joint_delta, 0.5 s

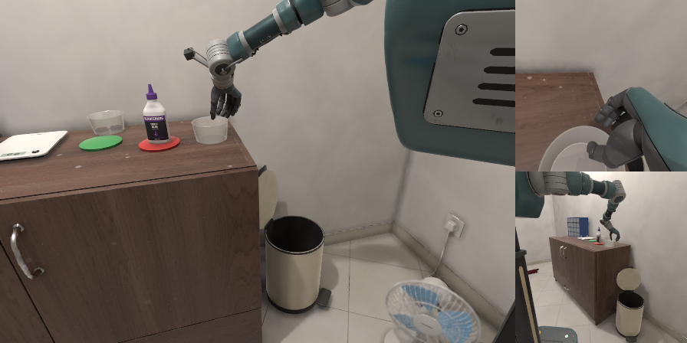R joints 95 51 -124 74 -126 59 -49, 666 -437 872, 34 5 -94, 17 -99 1, 30, tips 15 24 124, 21 69 125, 4 69 125, -13 69 121, -28 72 109. Torso joints 691. Camera 84 288 1119, 46 -77 -45, -86 -50 -2

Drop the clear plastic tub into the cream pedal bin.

R472487500480491482517485t500511498i500490499m501494499r500495500l500493500
